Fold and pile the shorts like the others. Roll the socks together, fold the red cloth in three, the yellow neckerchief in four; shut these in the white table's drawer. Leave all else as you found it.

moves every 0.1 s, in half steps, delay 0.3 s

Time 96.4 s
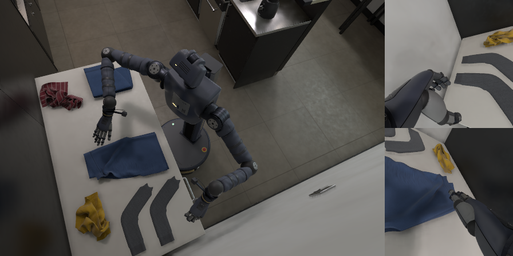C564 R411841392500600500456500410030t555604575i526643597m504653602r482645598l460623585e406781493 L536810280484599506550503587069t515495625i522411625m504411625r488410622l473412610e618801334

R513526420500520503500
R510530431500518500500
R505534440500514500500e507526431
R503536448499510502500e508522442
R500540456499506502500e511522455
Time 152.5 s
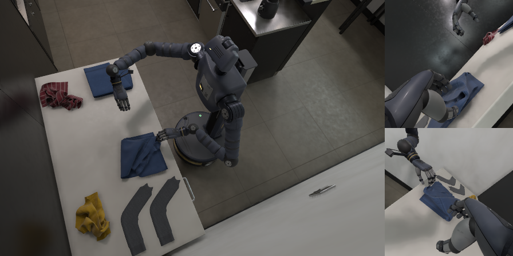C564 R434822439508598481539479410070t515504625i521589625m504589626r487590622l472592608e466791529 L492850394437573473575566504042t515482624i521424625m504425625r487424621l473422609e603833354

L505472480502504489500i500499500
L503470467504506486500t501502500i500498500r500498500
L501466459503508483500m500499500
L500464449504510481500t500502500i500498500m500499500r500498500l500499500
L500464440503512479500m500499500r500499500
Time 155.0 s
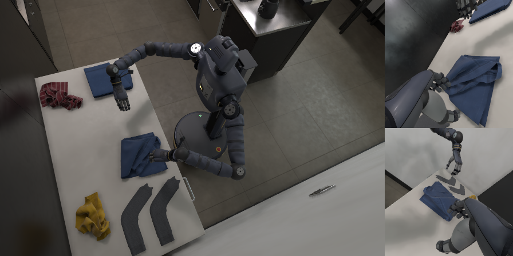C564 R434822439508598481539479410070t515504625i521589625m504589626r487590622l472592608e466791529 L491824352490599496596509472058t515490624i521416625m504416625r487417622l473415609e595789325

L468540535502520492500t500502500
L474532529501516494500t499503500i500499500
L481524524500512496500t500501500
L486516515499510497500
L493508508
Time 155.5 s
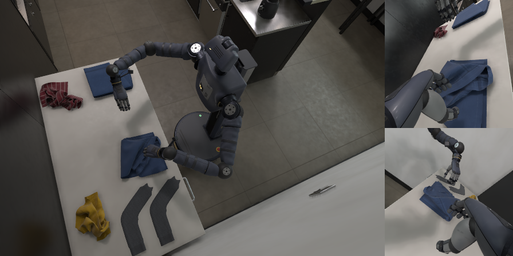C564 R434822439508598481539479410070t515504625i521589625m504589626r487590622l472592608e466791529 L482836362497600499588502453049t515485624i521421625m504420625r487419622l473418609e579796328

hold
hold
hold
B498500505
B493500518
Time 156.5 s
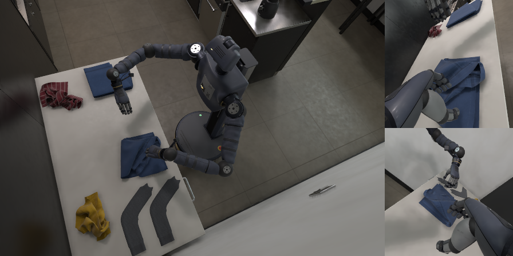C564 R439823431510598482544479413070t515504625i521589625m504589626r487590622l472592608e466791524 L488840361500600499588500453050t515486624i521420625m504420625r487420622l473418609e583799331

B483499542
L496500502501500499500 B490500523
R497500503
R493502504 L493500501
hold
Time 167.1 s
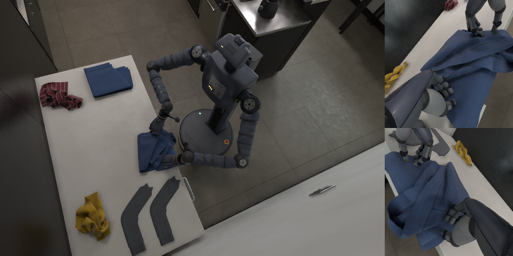C564 R486861409500600500439500421020t515529624i521564625m504564625r488565622l472567609e473809505 L508861357500600500599500487012t515466624i521438625m504439625r487444622l473442609e610810346

hold
hold
hold
hold
hold
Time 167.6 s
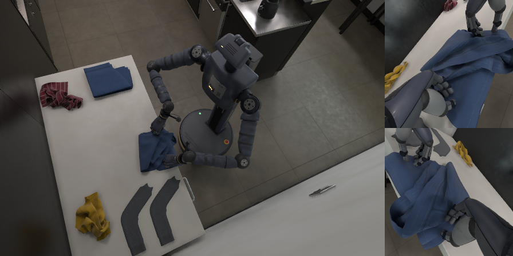C564 R488861410500600500439500421020t515529624i521564625m504564625r488565622l472567609e474809505 L509861357500600500599500487012t515466624i521438625m504439625r487444622l473442609e612810346

hold
Ri501500501
hold
hold
hold
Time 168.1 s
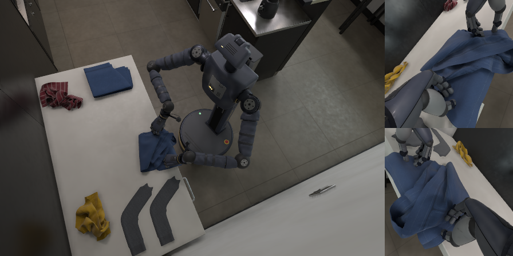C564 R488861410500600500439500421020t515529624i521564625m504564625r488565622l472567609e474809505 L509861357500600500599500487012t515466624i521438625m504439625r487444622l473442609e612810346

hold
Ri500500499
hold
hold
hold
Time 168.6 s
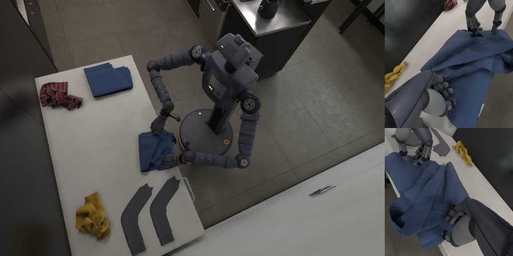C564 R488861410500600500439500421020t515529624i521564626m504564625r488565622l472567609e473809505 L509861357500600500599500487012t515466624i521438625m504439625r487444622l473442609e612810346

hold
hold
hold
hold
hold
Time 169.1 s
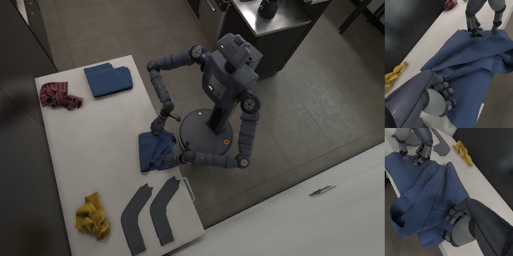C564 R488861410500600500439500421020t515529624i521564625m504564625r488565622l472567609e474809505 L509861357500600500599500487012t515466624i521438625m504439625r487444622l473442609e612810346

hold
Ri499500501
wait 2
R500504500
hold
R500500500t500499500i501501500m500501500r500501500l501501500 L502498501
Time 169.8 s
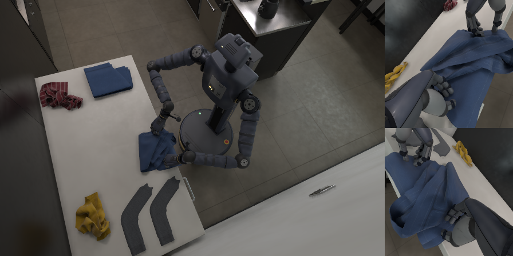C564 R488861410500600500439500421020t515529624i520564626m504564625r488565622l472567609e473809505 L509861357500600500599500487012t515466624i521438625m504439625r487444622l473442609e612810346

R502488501 L503488500t500502500i500499500m500499500r500497500l499497500
R503472502t500498500i501503500m500502500r500502500l500502500e490482500 L504474498t500505500i500497500m500496500r500492500l500493500
R504454505i500502499 L504460498t500506500i500496500m500495500r500490500l500493500
R505452506t500498500i500502499m500502500r500503500l500503500 L508458499499500502500t500506500i500495500m500495500r500491500l500492500
R510470507499500502500l500502500 L513470503500500503500l500494500
R511486509498500503500t500497500i500502500m500502500r500502500l500502500 L516484502501498506500t500504500i500497500m500497500r500497500l500495500
R517498511494502505500 L520494500501496508500
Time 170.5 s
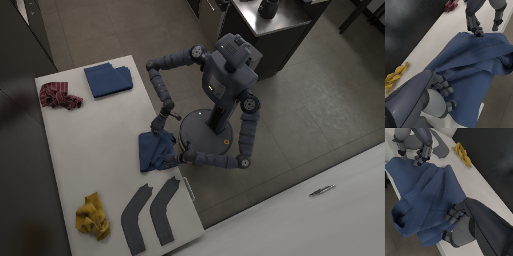C564 R488855410500600500439500421024t515528624i521566626m504566625r487566622l472568609e472806505 L510856357500600500599500487020t515470624i521435625m504435625r487437622l473436609e613808345

R520500513490506510500t500497500i500503500m500503500r500502500l500502500 L525498504500496513500t500503500i500498500m500497500r500498500l500497500
R523500516486508515500m500502500l500502500 L528498506501494518500e556498500
R526500515483508515500t500498500i500502500m500502500r500503500l500503500 L531498506500492523500t500502500i500498500m500498500r500497500l500498500
R527502514481508518500 L531500506499490527500r500498500
R529502515479510521500t501498500i500502500m500502500r500502500l500503500 L532500507500490530500t500502500i500498500m500498500r500498500l500498500
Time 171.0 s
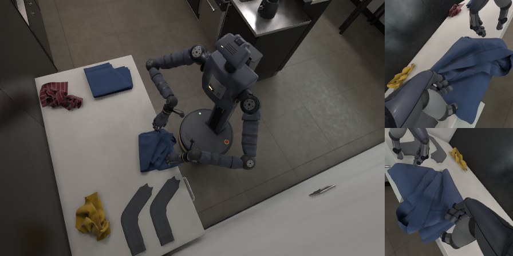C564 R492851413494600494437492423031t514524624i521570625m504570625r487570622l472572609e473808507 L515852358492600500599508490030t515476624i521431625m504430625r487430622l473428609e624807344

R531504516477510523500e522534504 L534502508503490532500t500502500
R528504516476510524500t500497500i500503500m500503500r500502500l500502500 L534500508502490534500t500503500i500497500m500498500r500498500l499497500
R529502515476510524500 L534502508500490536500m500498500
R529502515473512525500t500497500i500502500m500502500r500503500l500502500 L531502509500490536500t500503500i500497500m500498500r500497500l500497500
R527502514473512525500 L530504508500490536500m500498500r500498500
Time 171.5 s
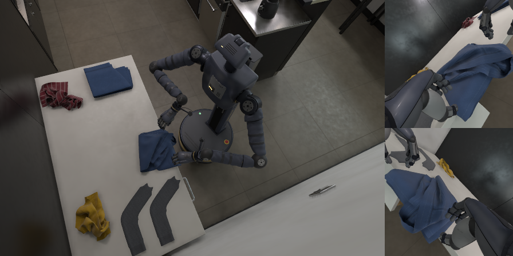C564 R499851416477595479434469431035t515522624i521572625m504572625r487573622l472575609e477815509 L522852359469595499595531498035t515478624i521428625m504428625r487427622l473426609e639808347

R525504514474510523500t500498500i500502500m500502500r500502500l500503500e529532495 L530504508502490534500t500502500i500498500m500498500r500498500l500498500
R521504511477508523500t500498500 L528504506503490532500
R520504510477508523500t500498500i500502500m500502500r500502500 L524506506501492531500t500502500i500498500m500498500r500498500l500498500
R518504509480506520500e535532510 L520508503501492528500
R515506509481504518500t500498500i500502500m500502500r500502500l500502500e540534521 L519508502500494526500t500502500m500498500r500498500l500498500
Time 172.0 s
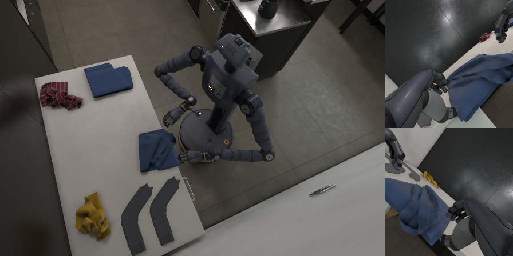C564 R505851420455580461438440448041t515519624i521575625m504575625r487576622l472578609e485825509 L529851361440580496580560506042t515481624i521425625m504425625r487424622l473422610e656818362

R513508510481504518500e540532523 L517510501500496526500i500499500
R514512508481502521500t500498500i500502500m500502500r500502500e537526518 L514512501499498527500t500502500i500499500m500498500r500498500
R512516507481500521500e530520513 L514516501498498526500i500499500m500499500
R512520507481500521500t500498500m500501500l500501500e530518513 L514520501498500526500t500502500i500498500m500499500l500499500
R511522509483498519500e533520516 L514522501498502529500m500499500r500499500
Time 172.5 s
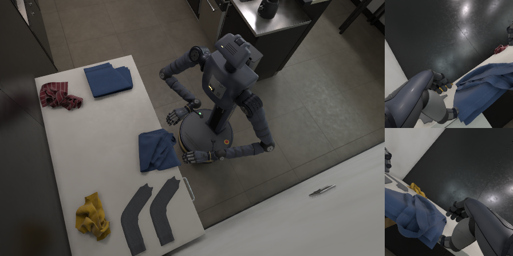C564 R509852422439562451449422465047t515516624i521578625m504578625r487578622l472581609e495834512 L534852362422562492561579511046t515484624i521423625m504422625r487422622l473420610e663829381

R511524509483498519500i500502500m500501500r500501500l501502500e530518513 L513524503498502529500t500502500i500498500r500498500l500498500
R510526507483496522500e524514501 L512526501496502528500m500499500
R509528505482496524500t500498500m500502500r500502500e519512495 L510528500496504528500i500499500m500498500l500498500
R508530506483496522500l500501500e525514497 L510530500496506528500
R508528506484494521500i500501500e532516502 L508530499496506528500t500501500i500499500r500499500
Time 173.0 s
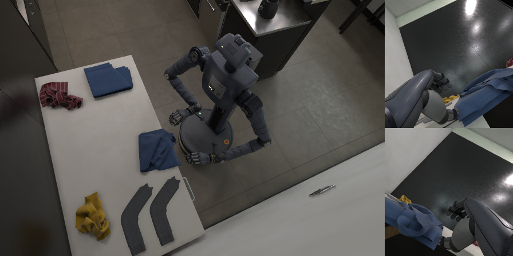C564 R512857424429538441467408480051t515514624i521580625m504579625r487580622l472583609e504840515 L538857363408537492537593509051t515486624i521420625m504420625r487419622l473418610e660836392

R504524505485496519500e532516504 L508524499496504525500
R502522504488496516500m500501500r500501500l500501500e527514501 L504520501498504519500i500499500
R502516501491498511500 L503514500497504513500
R502510501495498506500 L501510498498502509500
hold
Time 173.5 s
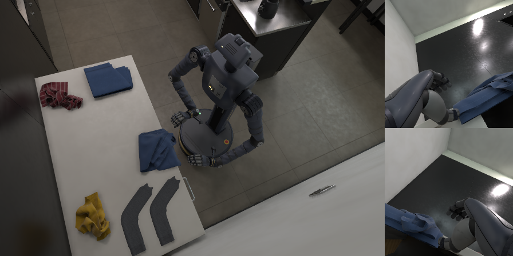C564 R514863425426514434487401494054t514512624i522581625m504581625r487582622l473584609e512843515 L540863363401514495513599504053t514487624i521419625m504419625r487418622l473416610e650842393

hold
hold
hold
R498502499t500499500i499501500m500501500r500501500 L500502500t501502500i500499500m500499500r500499500l500499500
R497502498t500497500i499503500m500502500r500502500l500502500 L497504500t501503500i500497500m500497500r500497500l500497500
